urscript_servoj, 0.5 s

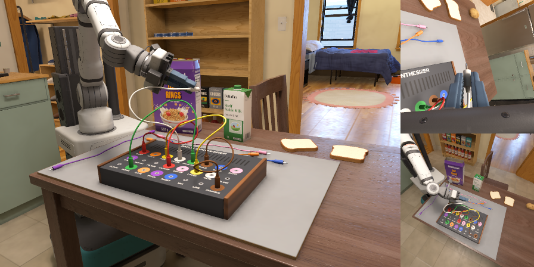R joints 12 20 103 83 47 0, 700 31 254, 66 60 -44, 55 1 83, 10. Torso joints 341. Base. Camera 1381 -498 392, -74 61 -30, 64 77 -3
servoj([0.2072, 0.3502, 1.7979, 1.4523, 0.8206, -0.0042])
rq_move(231)
set_torso([0.341])
set_base([0.000, 0.000, 0.0000])

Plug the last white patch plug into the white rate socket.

servoj([0.3872, 0.4494, 1.5671, 1.2045, 1.1687, -0.4749])
rq_move(254)
